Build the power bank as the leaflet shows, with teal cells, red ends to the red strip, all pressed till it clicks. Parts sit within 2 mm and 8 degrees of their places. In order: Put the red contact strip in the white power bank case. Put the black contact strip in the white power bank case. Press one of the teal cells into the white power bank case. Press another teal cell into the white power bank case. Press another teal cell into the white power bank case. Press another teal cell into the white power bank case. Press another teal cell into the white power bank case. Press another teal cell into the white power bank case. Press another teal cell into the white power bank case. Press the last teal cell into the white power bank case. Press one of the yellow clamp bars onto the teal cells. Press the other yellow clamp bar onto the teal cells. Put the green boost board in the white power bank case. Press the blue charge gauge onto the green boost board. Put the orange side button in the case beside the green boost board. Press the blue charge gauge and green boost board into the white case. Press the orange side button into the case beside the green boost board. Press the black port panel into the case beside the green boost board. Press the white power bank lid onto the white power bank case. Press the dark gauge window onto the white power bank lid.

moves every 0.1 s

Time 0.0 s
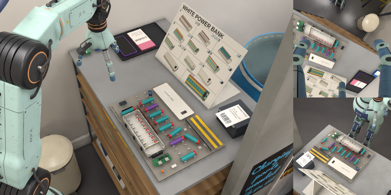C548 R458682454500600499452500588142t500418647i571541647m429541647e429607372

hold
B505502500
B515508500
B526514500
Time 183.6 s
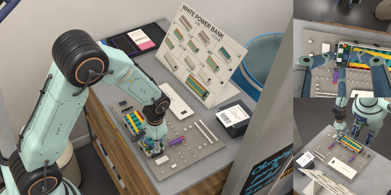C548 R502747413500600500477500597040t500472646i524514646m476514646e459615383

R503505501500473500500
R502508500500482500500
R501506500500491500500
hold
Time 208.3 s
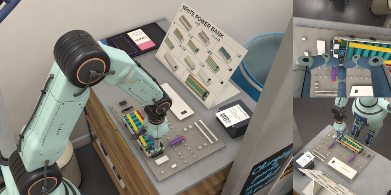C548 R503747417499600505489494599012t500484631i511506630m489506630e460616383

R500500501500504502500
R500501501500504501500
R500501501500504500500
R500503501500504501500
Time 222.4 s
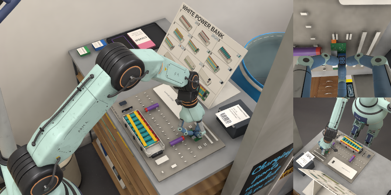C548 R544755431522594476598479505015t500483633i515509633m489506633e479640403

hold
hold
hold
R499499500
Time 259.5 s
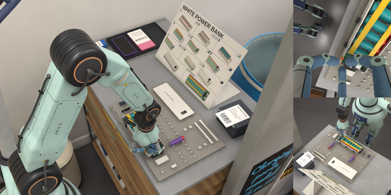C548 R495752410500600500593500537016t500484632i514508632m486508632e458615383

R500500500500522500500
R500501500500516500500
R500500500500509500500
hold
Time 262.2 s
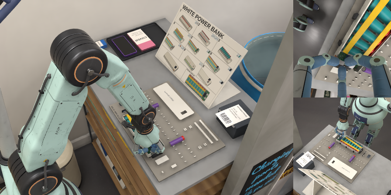C548 R498754412511599507586487550014t500485633i513507632m487507632e458615383

R500503500
R500503500
R500503500
hold
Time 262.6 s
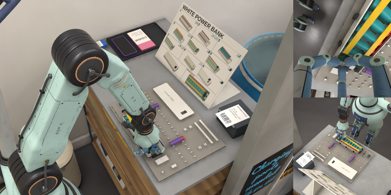C548 R498755412511599507586487550013t500486632i513507632m487507632e459615384

hold
Rt500498502
hold
hold
R500503500
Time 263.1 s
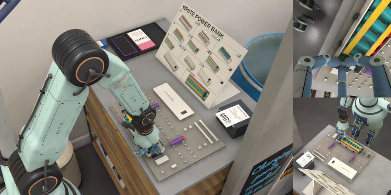C548 R498755412511599507586487550013t500486631i513507632m487507632e459615384

R500504500t500498503
R500505500t500497503
R501505501t500496504
R501505501
Rt500495505
Rt500494506
hold
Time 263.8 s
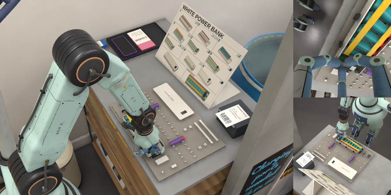C548 R498755412511599507586487550012t500487630i513507632m487507632e460616384

Rt500493507
R501506501
R501507501t500493508
R501509501t500492508
Rt500491509
R502509501
Rt500489510
hold
Rt500488511
Rt500487511
R502506501t500486512
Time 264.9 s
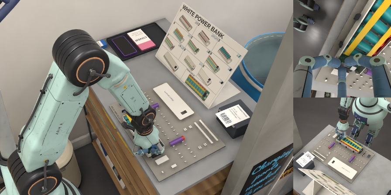C548 R498755412511599506586488550012t500488630i513507632m487507632e460616384

R501503501
R501501501t500486511
R500501500
R499501499
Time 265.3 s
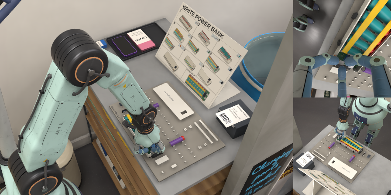C548 R499754412511599507586487550014t500484636i513507632m487507632e459615384

R498500499
R498499499t500490505
R499499499t500493503
Rt500495501
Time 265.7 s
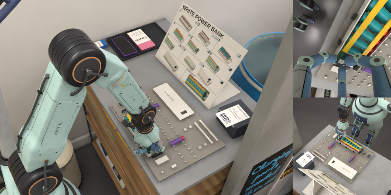C548 R498753412511599507586487550018t500478639i513507632m487507632e458614383

R500501500t500498500
Rt500501499
Rt500502498
R500500500t500502497i502501500m498501500
R500497500t500503496
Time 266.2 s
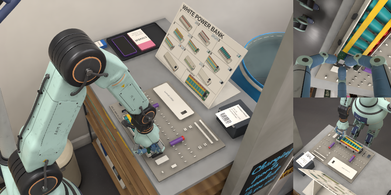C548 R498753412511599507586487550018t500479636i513508632m487508632e458614383

R500495500500499500500t500503496
R499496499499497501500t500503498
R498499499498495502500t500502499
R497500499497492503500
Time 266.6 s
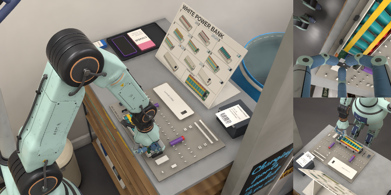C548 R498751412509599506583489555018t500483633i515508632m485508632e457614382

R496500498496489504500
R495499497496488505500
R495499497497489505500
R496500498497492504500
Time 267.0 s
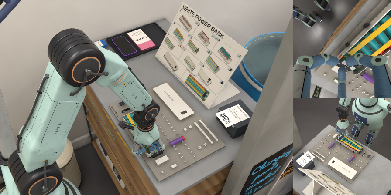C548 R495751410502600501573498568018t500483633i515508632m485508632e457614383

R498500499498494503500
hold
hold
hold
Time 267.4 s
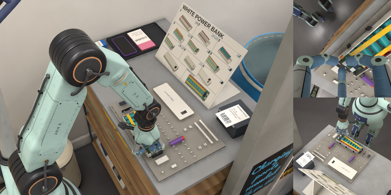C548 R495751410500600500570500571018t500483633i515508632m485508632e458614383

R497497508500499500500t500502499i498499499m502499499
R493494518500497500500t500506496i492496495m508496495
R489495530500496500500t500503499i496498498m504498498
R486498540500495500500t500506497i492495495m508496495
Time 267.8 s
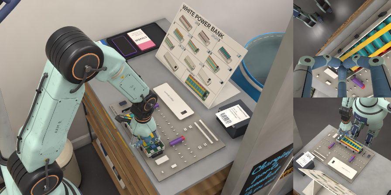C548 R492749420500600500567500574007t500487630i509506630m491506630e456614385

R485500545500494500500t500498502i503502503m497502503
R484500546500494500500
R483500546501494500500
R483500546501494501500
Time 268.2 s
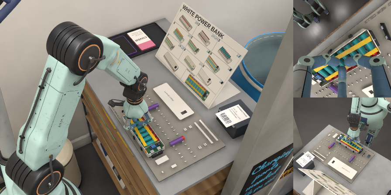C548 R484749439500600499560500580012t500485632i512507632m488507632e454617394

R484500545501494501500
R484501546501494500500
R485502545501494500500
R486504541501495500500
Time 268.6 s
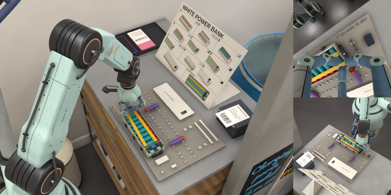C548 R477750459500600500553500585013t500485632i512508632m488507632e453622404

R490509529500496500500
R494513516
R498510506501499501500
R499503502
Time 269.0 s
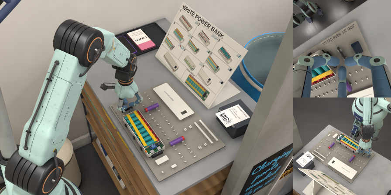C548 R475754465500600500550500587013t500485632i512508632m488507632e453627411

hold
R500500500
R500501500
R500507500
R500513500500499500500
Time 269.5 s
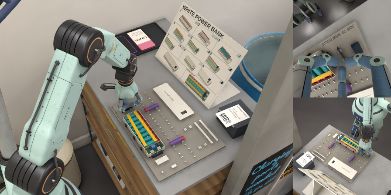C548 R475755465500600500550500587013t500485632i512508632m488507632e453627412

R501514500
R501511500
R500507499
hold
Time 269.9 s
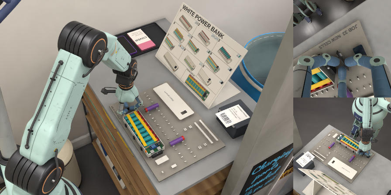C548 R475760465500600500549500587013t500485632i512508632m488507632e454630414

hold
hold
Rt500505500i496497500m504497500
hold
Rt500505500i496497500m504497500
